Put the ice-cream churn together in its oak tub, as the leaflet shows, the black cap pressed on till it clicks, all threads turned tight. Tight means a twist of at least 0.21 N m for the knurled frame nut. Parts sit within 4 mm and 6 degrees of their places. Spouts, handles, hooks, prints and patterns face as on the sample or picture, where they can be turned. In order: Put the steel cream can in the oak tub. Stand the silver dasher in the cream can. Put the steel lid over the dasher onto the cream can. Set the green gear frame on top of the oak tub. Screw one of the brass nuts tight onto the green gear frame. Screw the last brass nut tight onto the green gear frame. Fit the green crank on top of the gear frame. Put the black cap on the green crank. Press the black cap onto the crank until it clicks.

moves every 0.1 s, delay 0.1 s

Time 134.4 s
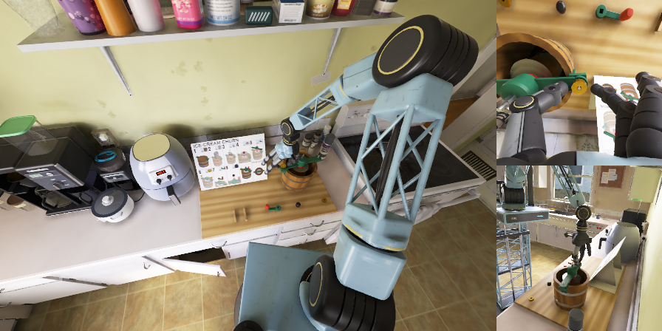C553 R549704404500600500402500478045t500465675i530608669m500533678r470610669e581543343

Rt500499500i500512491m500501500r500508493
R500499500r500505496
R500497500i500503497r500503498
R500492500i500501499
R502485499i500502498
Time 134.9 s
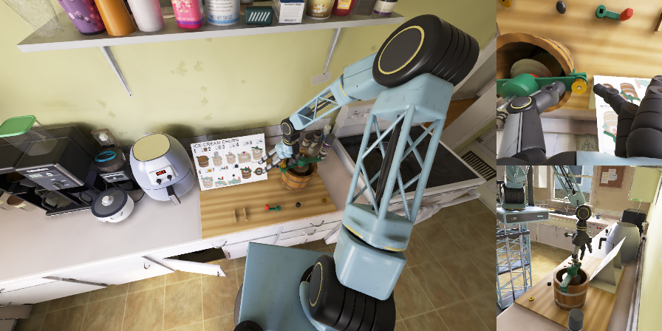C553 R549704404500600500402500478052t500461676i530623659m500536678r470624657e582542342

R508473496i500504496
R517466492500500501500
R534476484
R550494477500500501500i500504496
R558511473
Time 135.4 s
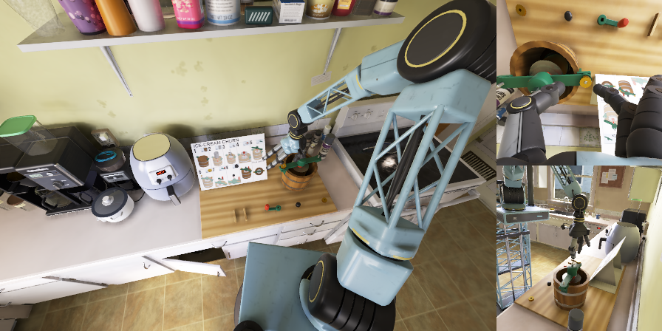C553 R556692401500600501402500478052t500461676i530622660m500536678r470625657e587534332

R559518473499500501500
R557522473
R556523474500500501500
R555525474
R553528475
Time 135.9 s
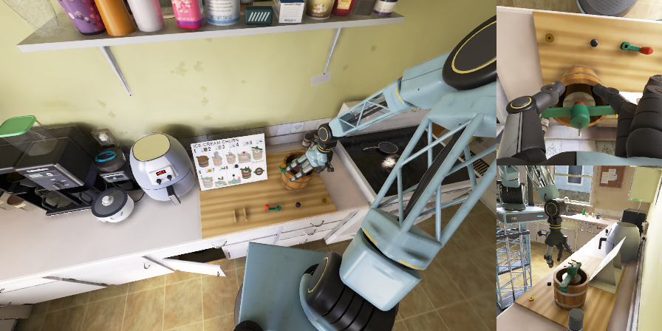C553 R585701387498600500403498478052t500461676i530622660m500536678r470625657e603535324

R549535477499500500500
R544542479
R535551483500500500500
R526556488
R514555494
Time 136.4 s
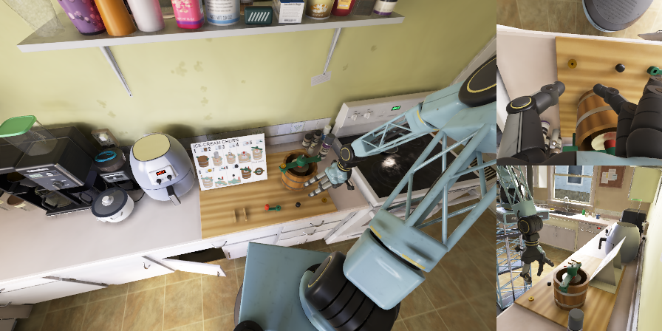C553 R609720375496600499403496478052t500461676i530622660m500536678r470625657e619547326

R505550498
R500536500
R499522500
R500510500
R500503500500500500500
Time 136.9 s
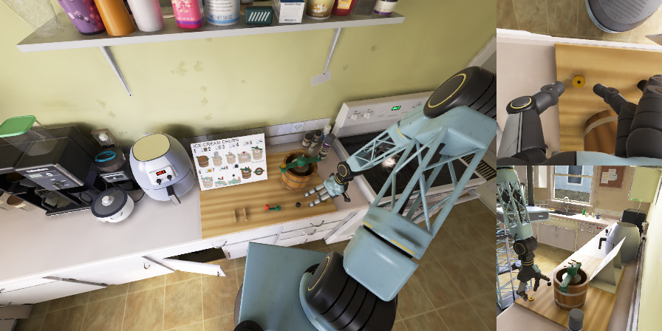C553 R613742373497600500403497478052t500461676i530622660m500536678r470625657e621563339

R500500501
hold
hold
hold
hold
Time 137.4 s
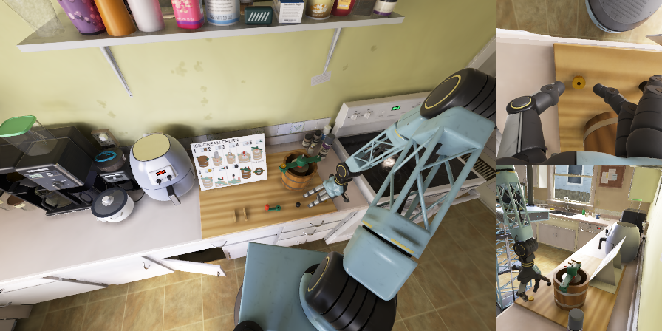C553 R613743374497600499403497478052t500461676i530622660m500536678r470625657e621564340

R500503501t500502500i500503497m500499500
R499507502t500505500m500496500
R499512502
R499514501t500505500m500496500
R500512500t500505500m500496500
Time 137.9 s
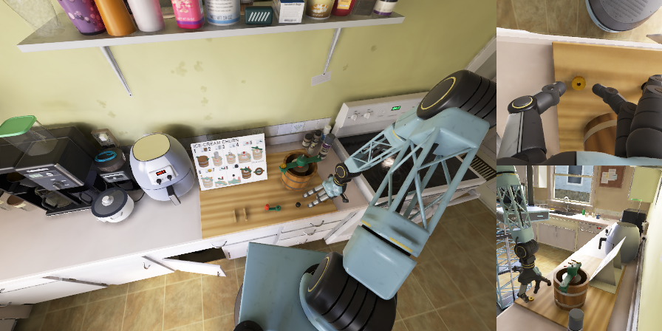C553 R613746374497600499403496478046t500464676i530621660m500534678r470625657e621566341

R499508500t500505500m500496500
Rt500505500m500496500
R500501500t500505500m500496500
Rt500505500m500496500
Rt500505500m500496500
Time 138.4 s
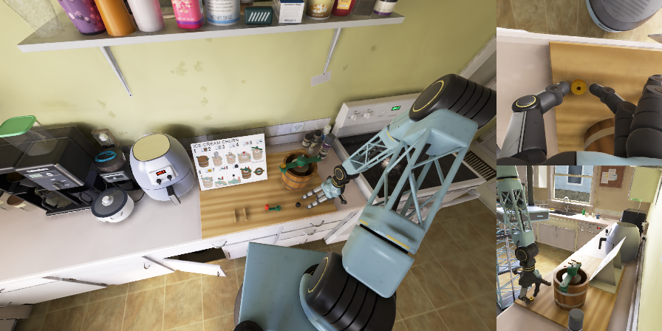C553 R612750375497600500403497478035t500470676i530621660m500529678r470625657e620569344

Rt500505500m500496500
Rt500505500m500496501
Rt500506500m500496501
Rm500495500
R499500500t500502499m500498499
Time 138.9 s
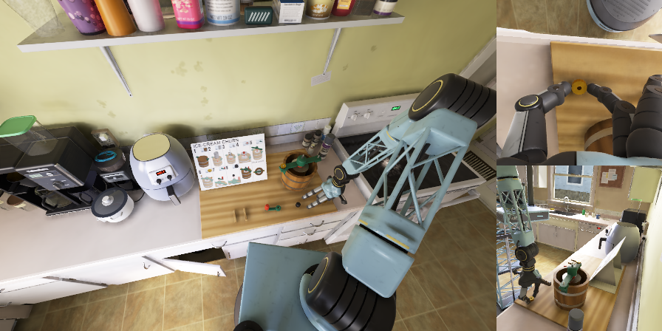C553 R613749375497600500403497478027t500473676i530621660m500524679r470625657e619569344

R499499500t500505498i500503498m500494498r500499501
R499493500t500507497i500499501m500490496r500495504
R500486499t500509497i500494505m500487495r500491507
R500475499i500492506r500492507
R500469499i500491507r500492506
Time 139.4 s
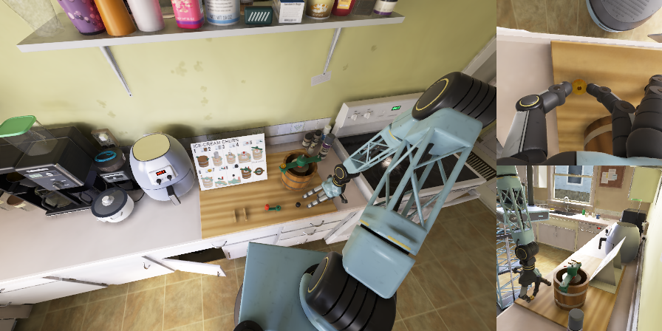C553 R612747374497600500403497478024t500475676i530621661m500522678r470620661e620567342

R500470500i500492506m500488496r500492506
R500477500i500492505r500492506
R500487500i500494504r500492505
hold
Ri500495503r500497502
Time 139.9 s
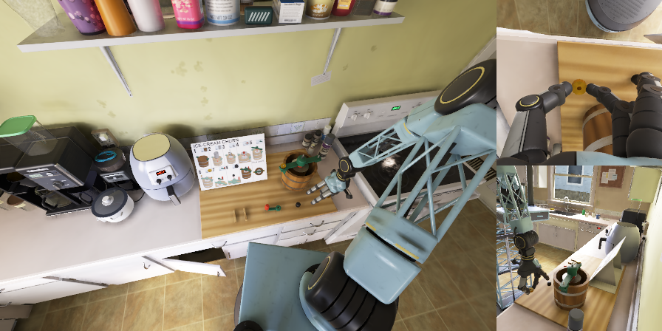C553 R612734374497600500403497478023t500475676i530607671m500522678r470609670e621557334

Ri500496502r500496502
R500499500
R500493500i500497501r500497501
R500485500i500496502r500497501
R500470500i500496502r500496502
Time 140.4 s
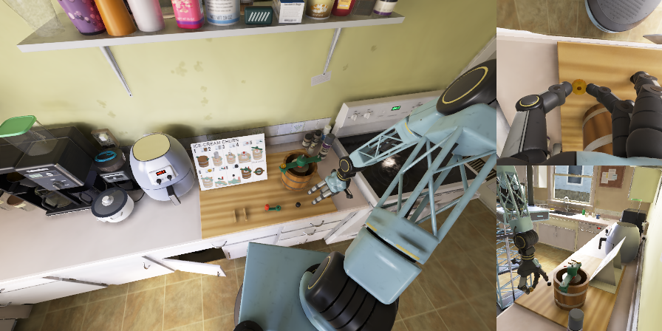C553 R612733374497600499403497478023t500475676i530602673m500522678r470602673e622556333

R500457501i500495502r500495502
R499445504500502500500r500495502
R498440509500504500500
R496440519500507500500i500498501r500498501
R494445530500510501500
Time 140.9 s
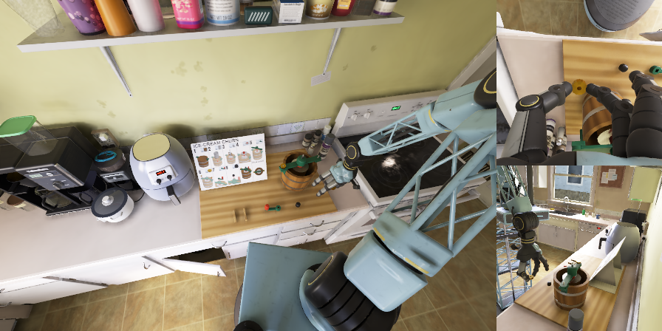C553 R612711376497600500402497480023t500475676i530596676m500522678r470596676e620541318

R492454541499515501500
R491462550499518501500
R489472557500520501500
R488480561500521500500e488511527
R489491562500522500500e488518535
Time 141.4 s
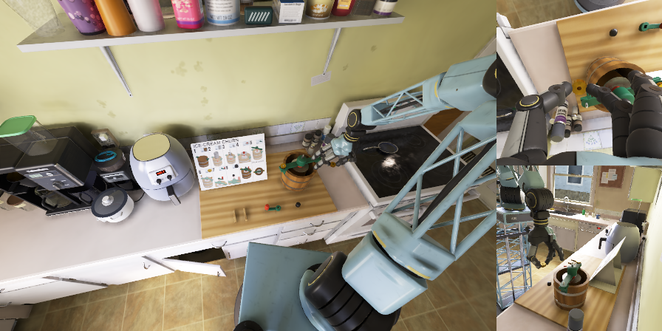C553 R608688398496600500400496507023t500475676i530595676m500522678r470595676e612535317

R489501560500522500500e487522538
R491518545501516500500
R494531528501510500500
R499531511
R500521504
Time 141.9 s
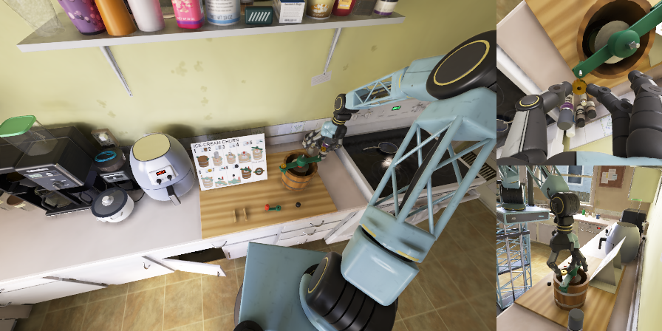C553 R603692423497600500408497538023t500475676i530595676m500522678r470595676e608547335

R500510499501500499500
hold
hold
hold
hold
R500500500
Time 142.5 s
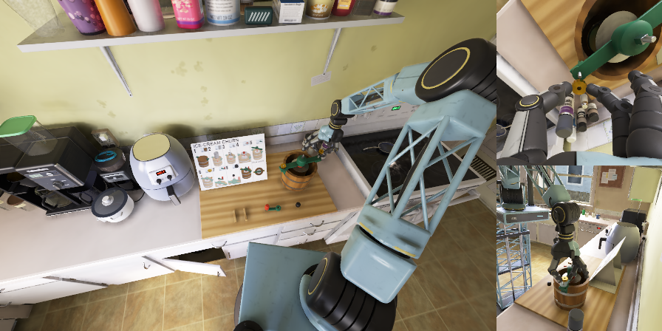C553 R603698424497600501408497539023t500475676i530595676m500522678r470595676e607550338

hold
hold
R498502497
R496504494
R496506493
R497507495
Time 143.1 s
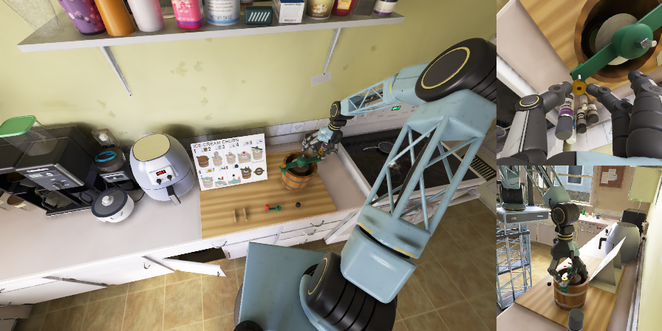C553 R602699423497600501408497539023t500475676i530595676m500522678r470595676e607550338

R498508497
R499507499
R500507500
R500506500
R500505500
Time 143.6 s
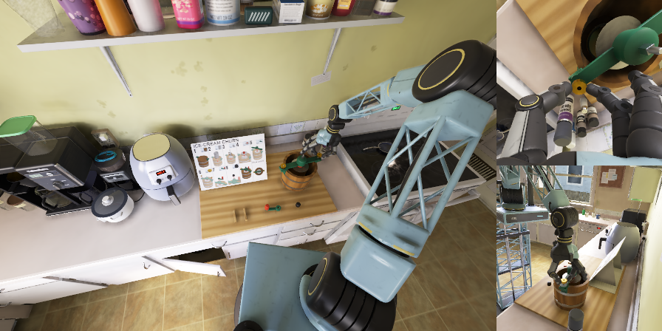C553 R602703422497600501408497539023t500475676i530595676m500522678r470595676e607551339

R500503500
R500502499
R500501499
hold
hold
R500501500500512500500
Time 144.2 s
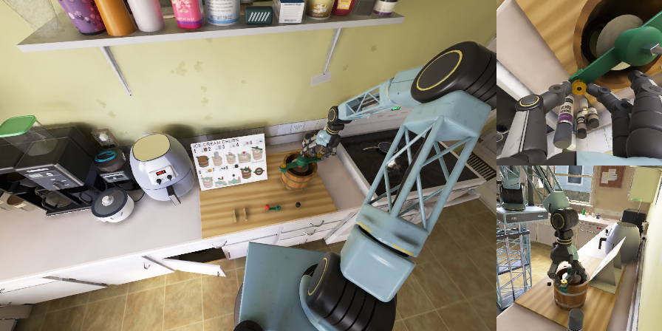C553 R602704422497600501408497539023t500475676i530595676m500522678r470595676e607552340

R500500500500525500500
R500500500500538500500
R499500499500547501500
R499500500501551500500
R499500500500552500500
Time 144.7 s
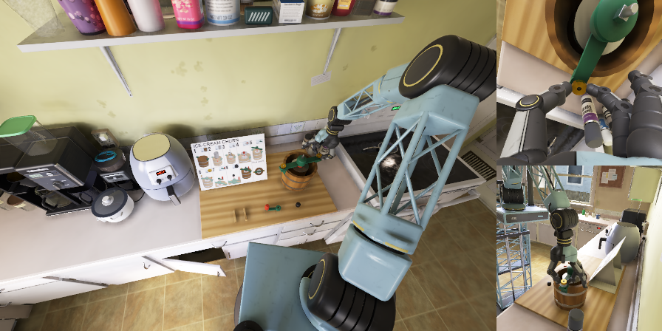C553 R602704421498600503446496584023t500475676i530595676m500522678r470595676e599549342

R499500500500553500500
R499501500500554500500
R499500500500554500500
R499500500500554500500
R499500500500554500500
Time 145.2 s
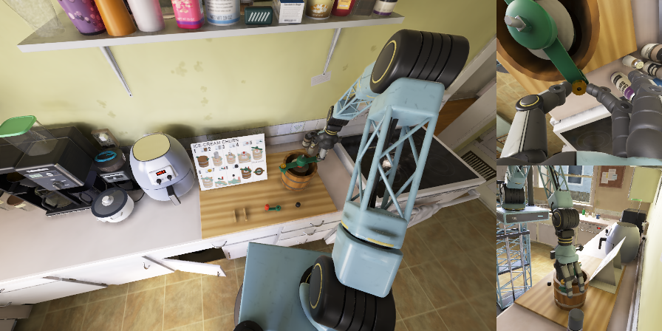C553 R602704421501600503538497592023t500475676i530595676m500522678r470595676e583547346

R499500501500555500500
R499500501500555500500
R499500501500554500500
R500501500500554500500
R500501500500555500500
